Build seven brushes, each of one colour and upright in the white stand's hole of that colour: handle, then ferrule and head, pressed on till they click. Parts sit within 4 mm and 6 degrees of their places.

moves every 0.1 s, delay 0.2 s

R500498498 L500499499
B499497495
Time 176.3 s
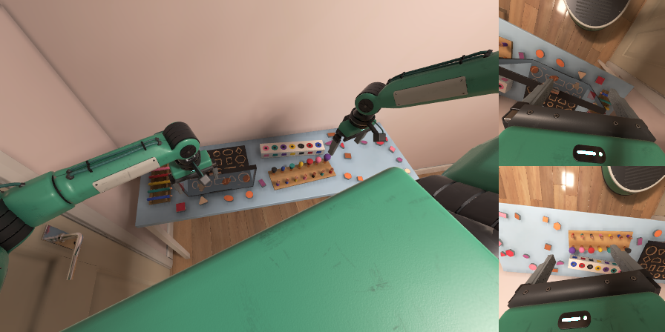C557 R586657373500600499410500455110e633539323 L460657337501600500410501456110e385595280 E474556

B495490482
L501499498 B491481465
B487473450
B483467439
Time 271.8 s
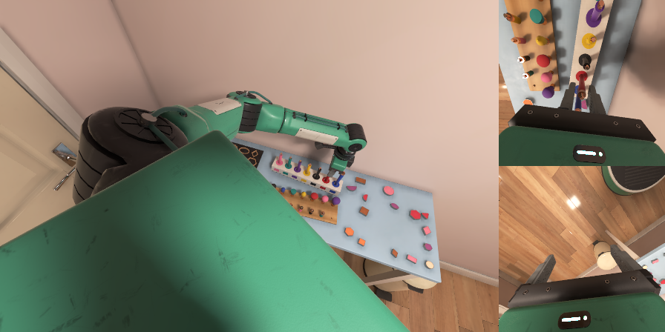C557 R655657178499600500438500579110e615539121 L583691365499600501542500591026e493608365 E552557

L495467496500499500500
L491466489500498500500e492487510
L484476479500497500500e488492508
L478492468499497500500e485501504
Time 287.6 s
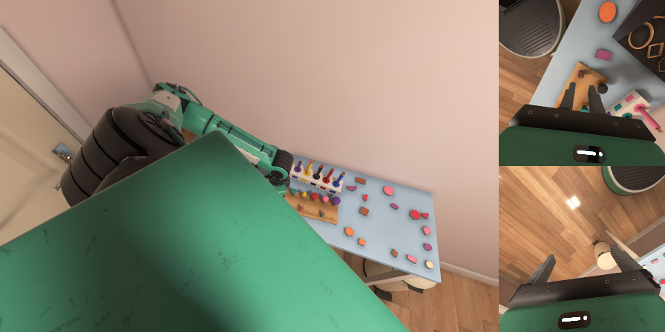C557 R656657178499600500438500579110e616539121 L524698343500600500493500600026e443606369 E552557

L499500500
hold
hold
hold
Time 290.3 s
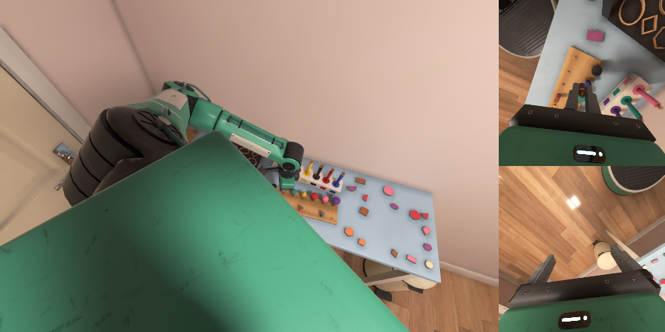C557 R656657178499600500438500579110e616540122 L533695349500600500502500600013e451604372 E552557

L530481545501517500500
L525484539500518500500
L517490526500516500500
L508495514501511500500
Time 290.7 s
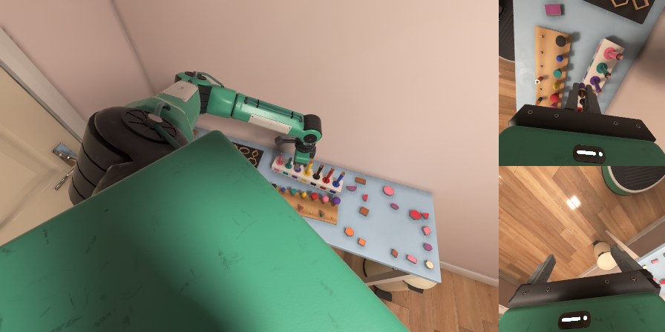C557 R656657178499600500438500579110e616539121 L549684371499600500526500597013e461600375 E552557

L501498505501506500500
hold
hold
hold
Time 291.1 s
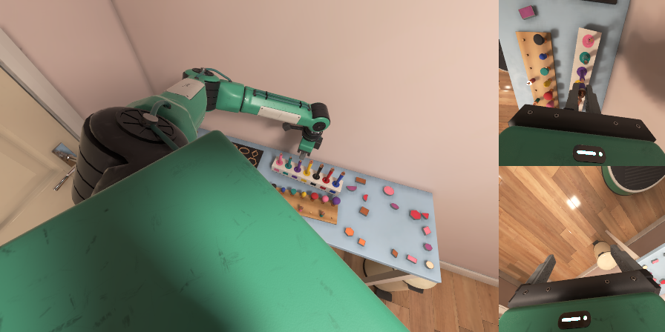C557 R655657178499600500438500579110e615539121 L554682378499600501541500591013e465598376 E552557

hold
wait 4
L499503500
L499507500
L499512500
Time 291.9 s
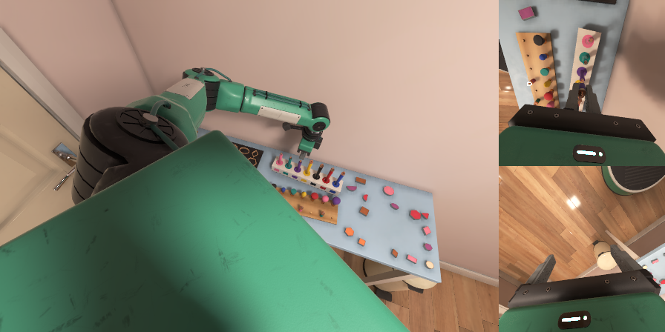C557 R656657178499600500438500579110e616539121 L554681378499600501542500591013e465598376 E552557

L499515501
L499516500
L499513500
L499509500
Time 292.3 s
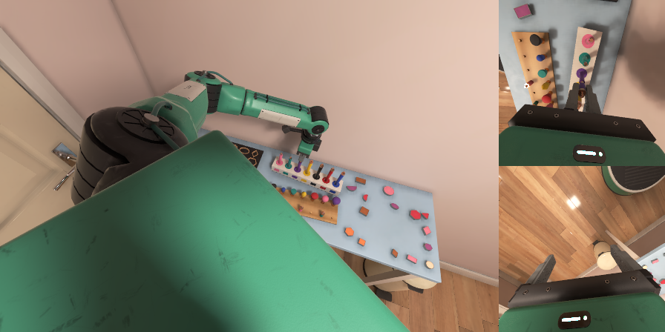C557 R656657178499600500438500579110e616539121 L554686379499600501542500591013e466600375 E552557

L499506500
hold
L498503500500500500514
L498503500500500500513e502498501
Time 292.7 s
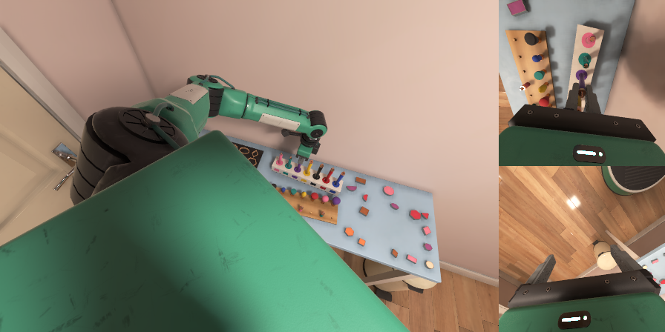C557 R656657178499600500438500579110e616539121 L555690379499600501542500591013e467602374 E552557

hold
hold
hold
L498495500
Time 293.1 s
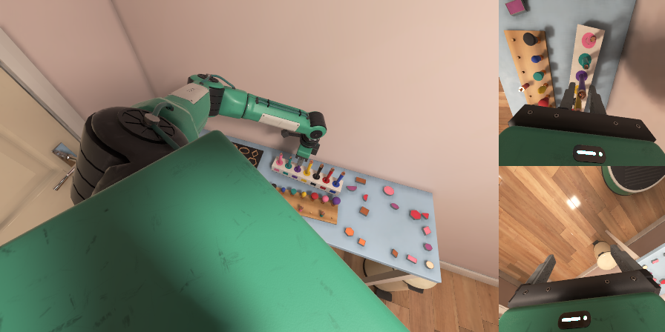C557 R656657178499600500438500579110e616539121 L554691378499600501542500591026e467602374 E552557

L499490500
L501480500
L504472498
L514469491500499500500
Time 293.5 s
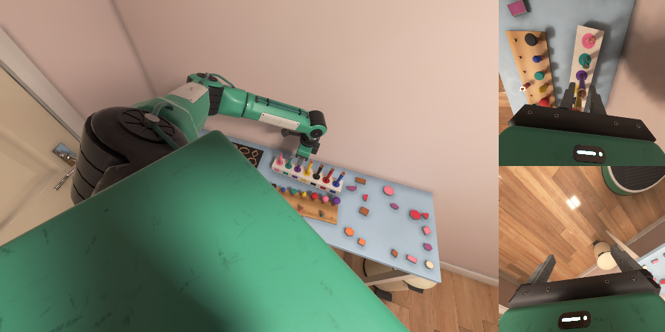C557 R656657178499600500438500579110e616539121 L554689379499600501542500591026e467601375 E552557

L525473481500498500500
L531486467500497500500
L531500456500496500500
L524513447500496500500
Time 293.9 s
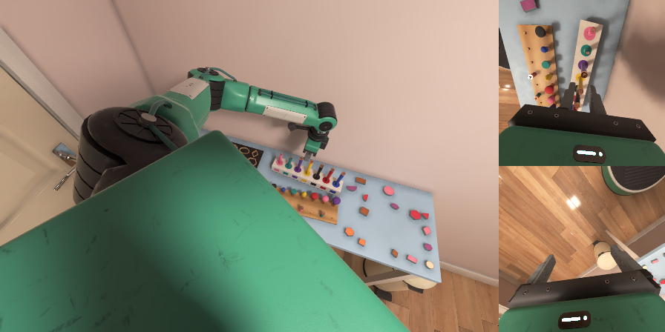C557 R656657178499600500438500579110e616539121 L560678375499600501541499591026e470598376 E552557

L517522444500495499500e526520484
L510530443499495499500
L506533445499495499500
L503536450500495500500
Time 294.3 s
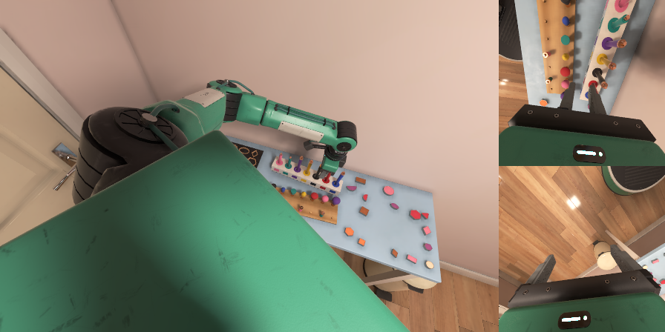C557 R655657178499600500438500579110e615539121 L571682354499600501535499594026e481605371 E552557

L503536457500495499500
L502530470500496499500
L500520483500497499500
L500509493
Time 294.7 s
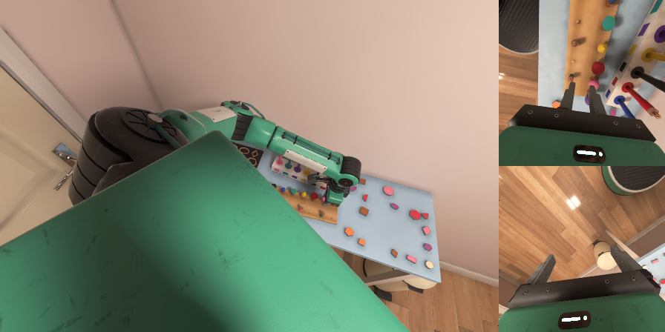C557 R655657178499600500438500579110e616539121 L574697333500600500528500596026e488616362 E552557

L498503498
hold
hold
hold
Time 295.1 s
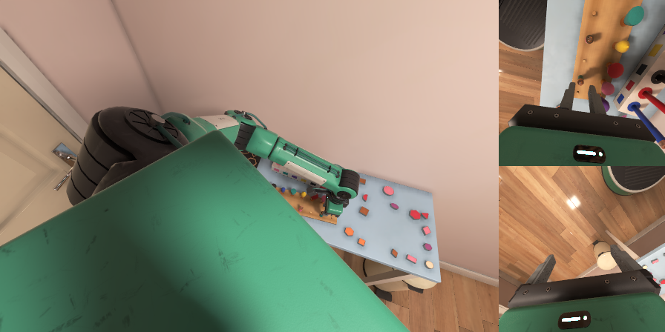C557 R655657178499600500438500579110e616539121 L574702329500600500525500597026e489620358 E552557

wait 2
L499503500
L499508499
L498516498
L499521498
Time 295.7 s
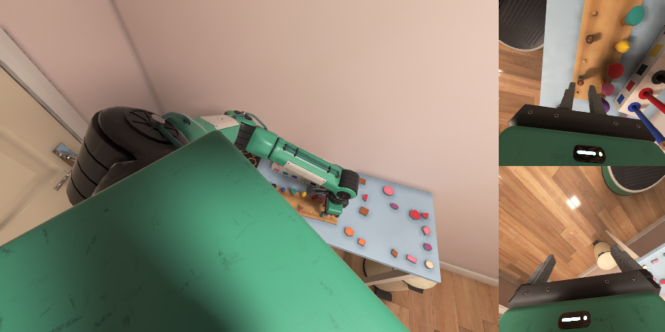C557 R655657178499600500438500579110e616539121 L574704329501600500525500597026e489620358 E552557

L498520499
L498514500500500500500
L499507500
L499503500500500500474
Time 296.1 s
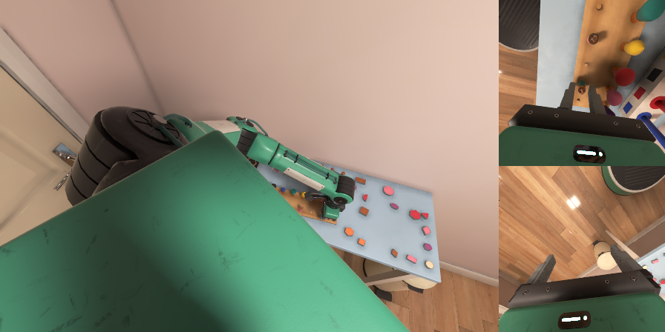C557 R655657178499600500438500579110e616539121 L574711328500600500525500597026e490623355 E552557

hold
hold
hold
L499498500
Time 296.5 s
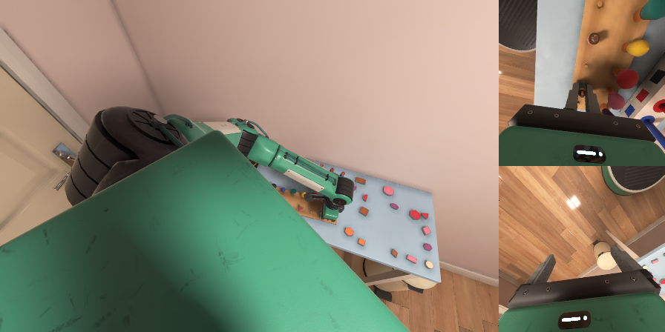C557 R655657178499600500438500579110e616539121 L574713328500600500525500597014e491624354 E552557

L499496500e503496503
L497491501
L492481506500501500500
L485471513500502500500
L478464524500502500500
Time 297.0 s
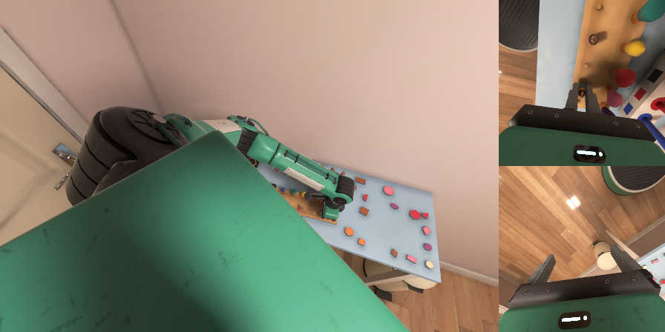C557 R655657178499600500438500579110e615539121 L573710328500600500525500597014e491622356 E552557

L472462533499503501500
L470463540499503501500
L470466544500503501500
L472469548500504500500
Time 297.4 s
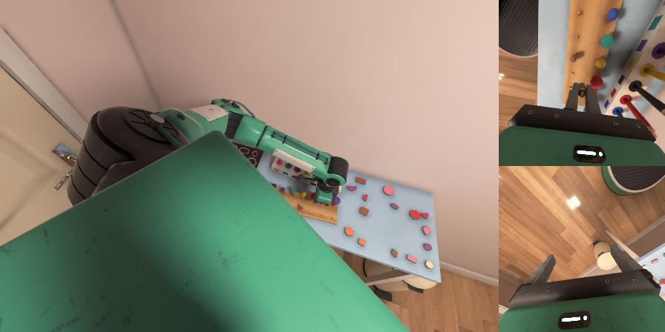C557 R655657178499600500438500579110e616539121 L564696339500600500529500596014e481615365 E552557

L473472550500504500500e470470519
L474476552500503500500
L475480554500503500500
L478488552500504501500
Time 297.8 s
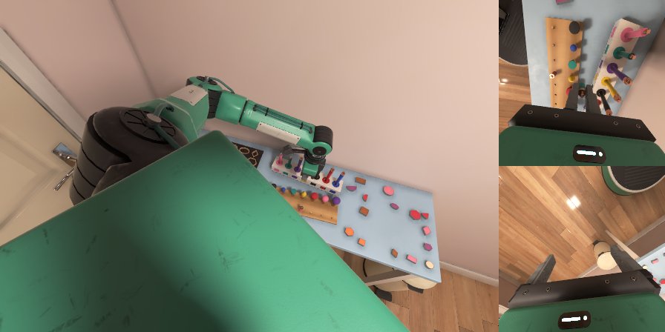C557 R656657178499600500438500579110e616539121 L553684359500600500534500594014e466603374 E552557

L483496547500505501500
L490503534501505500500
L495506520
L497505508501502500500
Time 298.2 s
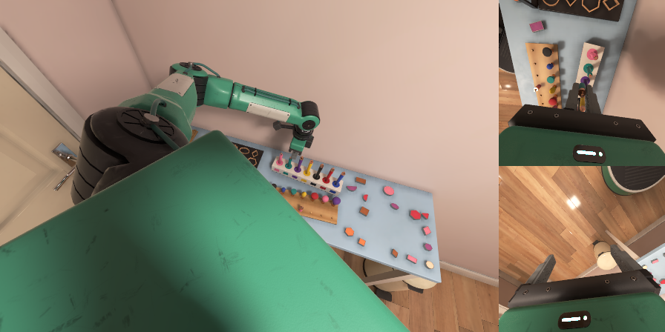C557 R656657178499600500438500579110e616539121 L545680380499600500540501592014e458595377 E552557

L498501502500501500500
hold
hold
L499500499
hold
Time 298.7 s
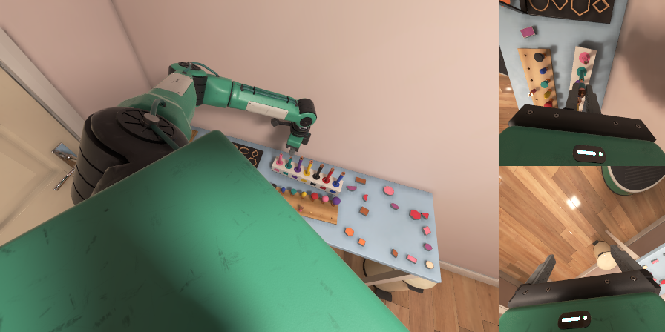C557 R656657178499600500438500579110e616539121 L544681383499600501542500591014e457595377 E552557

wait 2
L499499500
hold
L499502500
L499506500
L499511499
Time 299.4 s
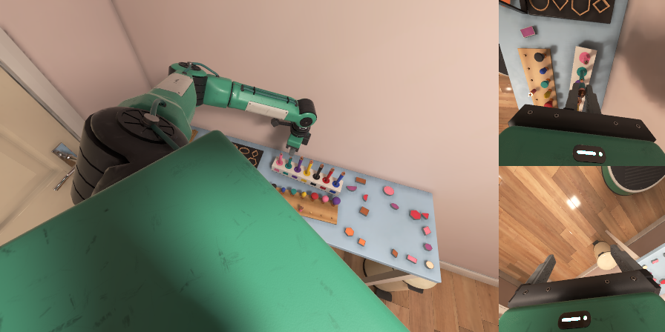C557 R656657178499600500438500579110e616539121 L545682383499600501542500591014e457595377 E552557

L499515499
L499516500
L499514500
L499510500
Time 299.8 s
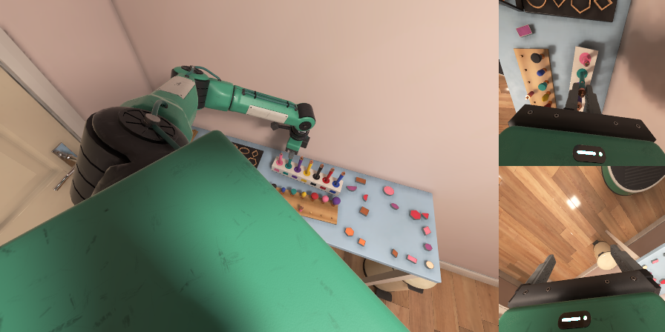C557 R656657178499600500438500579110e616539121 L544687383499600500542500591014e458597376 E552557

L499506500
L498504500
L498504500500500500514
L498504500500500500512
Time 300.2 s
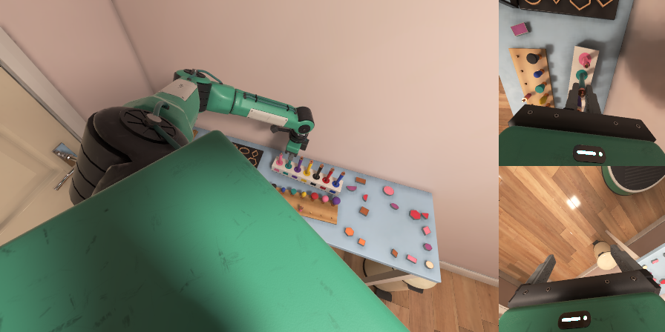C557 R656657178499600500438500579110e616539122 L545690383499600500542500591014e459599376 E552557

hold
hold
hold
L499494499
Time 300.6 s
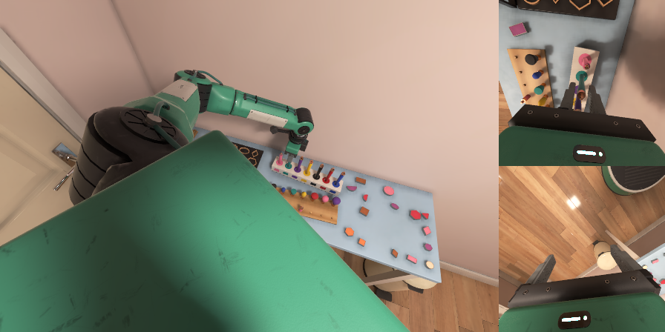C557 R656657178499600500438500579110e616539121 L544691383499600500542500591026e459599375 E552557

L499490499
L499480499
L498469498e495486506
L498461490500498500500e494483507
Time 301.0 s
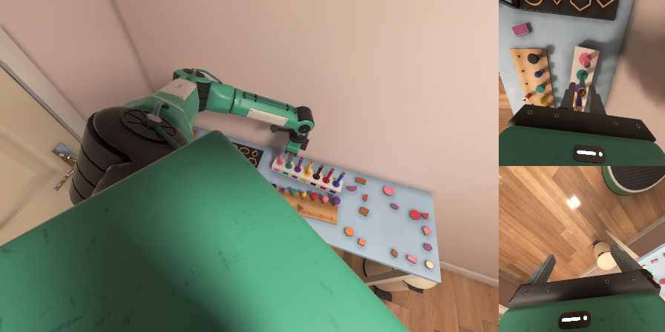C557 R656657178499600500438500579110e616539121 L545689383499600501542500591026e459599375 E552557

L499461478500497500500
L502475462500495500500
L507493449499494500500
L510513443499494500500
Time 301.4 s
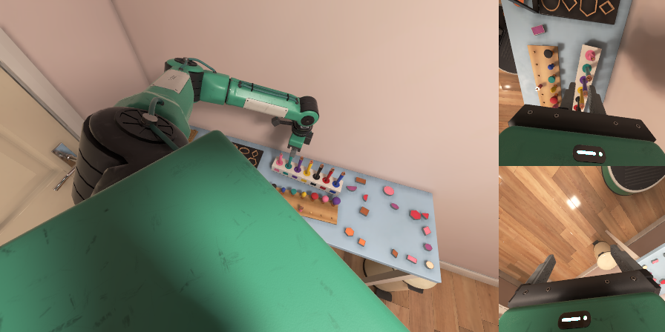C557 R656657178499600500438500579110e616539121 L544675378500600501540499592026e455593378 E552557

L512525443500495500500
L511535446500495500500
L510539449500496500500e525530484
L508543455499496500500e523529483
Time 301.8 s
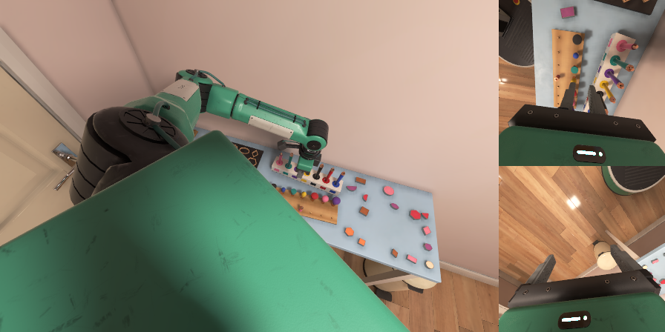C557 R656657178499600500438500579110e616539121 L549680354500600501531500595026e460599375 E552557

L507544462500497499500e520528481
L503536473500498499500
L501524484500499499500
L500512494
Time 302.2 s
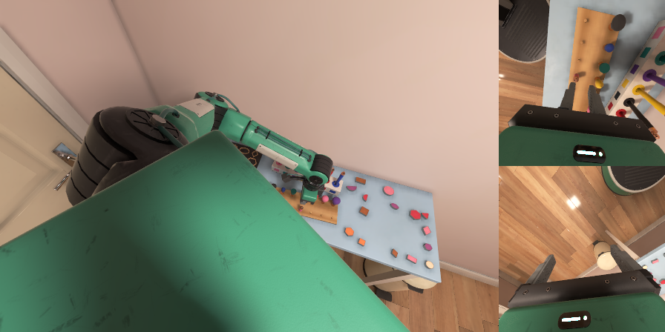C557 R656657178499600500438500579110e616540121 L553698336500600500526500596026e469612368 E552557

hold
hold
hold
L499499500
hold
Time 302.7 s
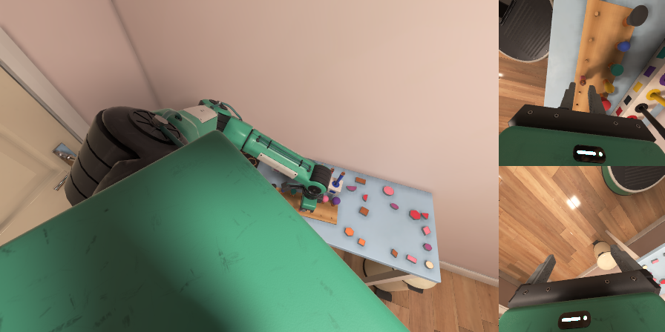C557 R656657178499600500438500579110e616540121 L553703333500600500526500597026e471616365 E552557

hold
L499503501
L499508501500499500500
L498516501
L499521501
L499520501
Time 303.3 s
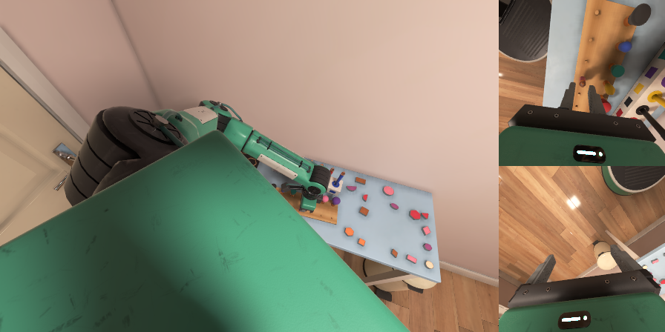C557 R656657178499600500438500579110e616540121 L553704333500600500525500597026e471616365 E552557

L499514500
L498507500
L499503500500500500474
L499500500
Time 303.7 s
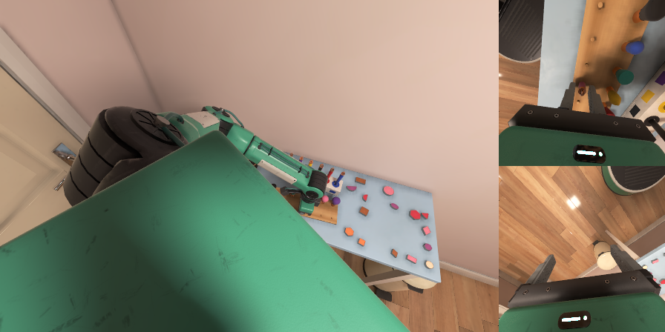C557 R656657178499600500438500579110e616540121 L553713334500600500525500597026e472620362 E552557

hold
hold
hold
L499495501
L497488503500501500500
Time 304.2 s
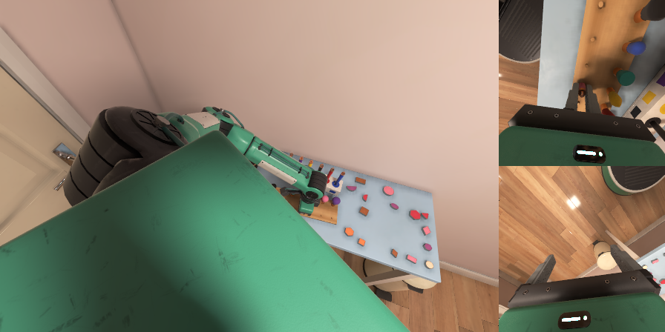C557 R656657178499600500438500579110e616540121 L553713334500600500525500597014e473620362 E552557

L493476510500503500500
L488466520500503500500
L483461534500503500500
L479461545500504500500e475466523
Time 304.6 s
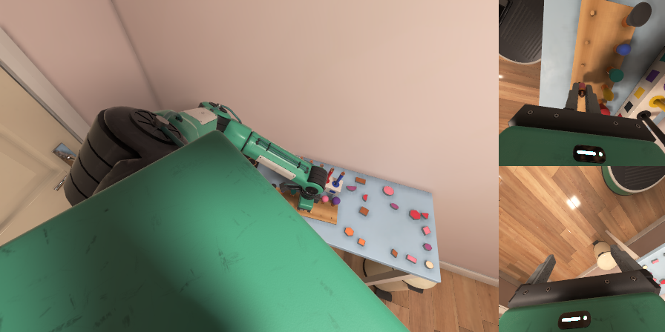C557 R655657178499600500438500579110e616540121 L552706336500600500527500596014e471617364 E552557

L478464552499504501500
L479467555499504501500
L479471557500504500500
L479475557500503500500
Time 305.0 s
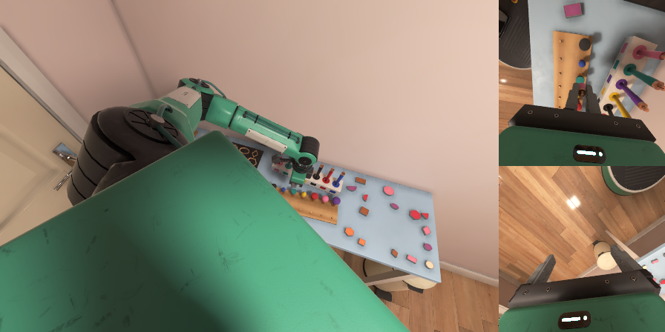C557 R656657178499600500438500579110e616539121 L544690355499600500532500595014e460604373 E552557

L481481556500504500500
L485488552500505500500
L491496538501504500500
L496501523501503500500
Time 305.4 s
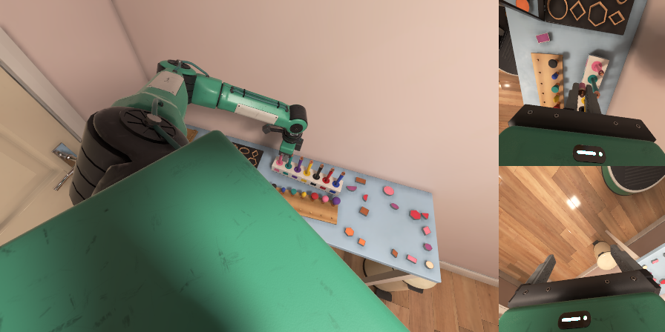C557 R656657178499600500438500579110e616540121 L537682376499600500537501593014e450593377 E552557

L499503510
hold
hold
hold
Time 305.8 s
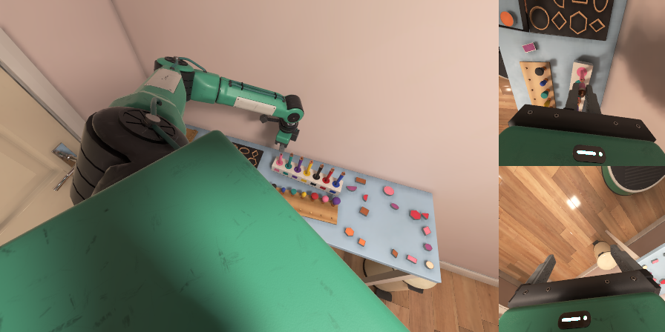C557 R656657178499600500438500579110e616539121 L535682388499600500541500591014e449592377 E552557

hold
hold
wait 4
L499502500
L499506500
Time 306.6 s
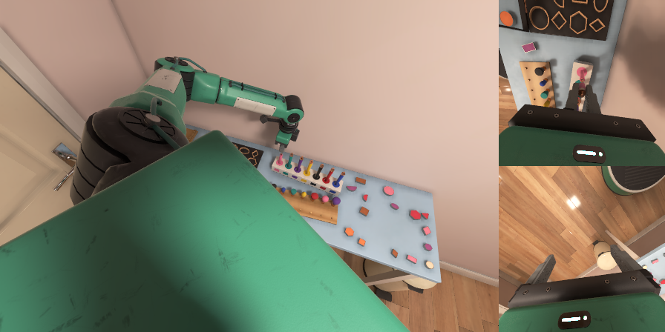C557 R656657178499600500438500579110e616539121 L535682388499600501541500591014e449592377 E552557

L499511500
L499515500
L499515500
L499513500
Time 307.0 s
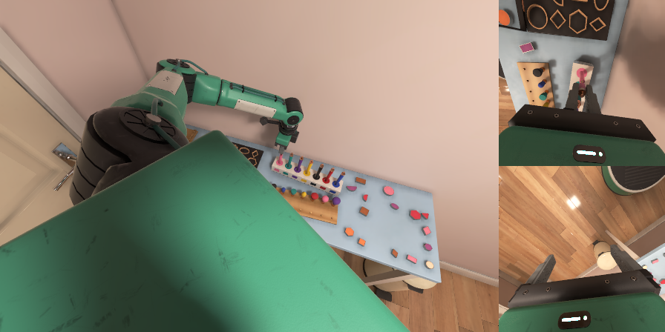C557 R656657178499600500438500579110e616539121 L535685388499600500542500591014e450593377 E552557

L499509500e506502500
L499506499
hold
L498503500500500501515
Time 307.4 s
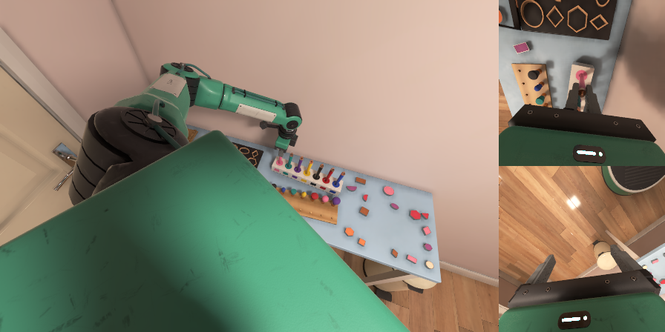C557 R656657178499600500438500579110e616540121 L535690388499600500541500591014e451595376 E552557

L498503500500500501512
hold
hold
hold
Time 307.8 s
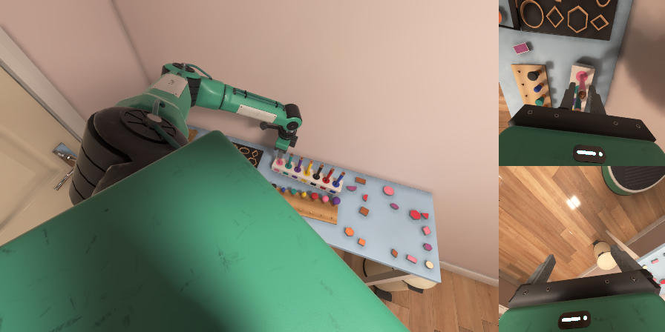C557 R656657178499600500438500579110e616540121 L535691388498600501541500591026e452595376 E552557

L499494499
L499487500
L499472499
L499459495
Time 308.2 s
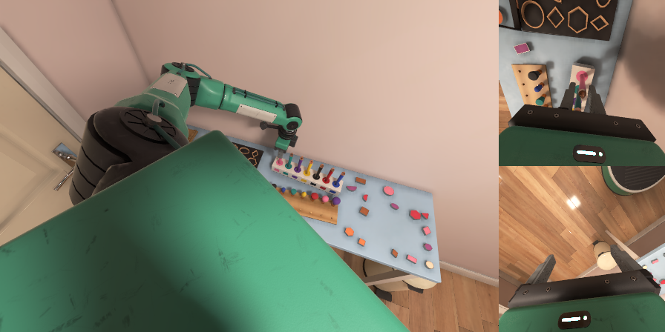C557 R656657178499600500438500579110e616540121 L535690388498600501541500591026e452595376 E552557

L498458484500499499500
L499468472500498499504
L500493461499498500500
L502517455499497501500
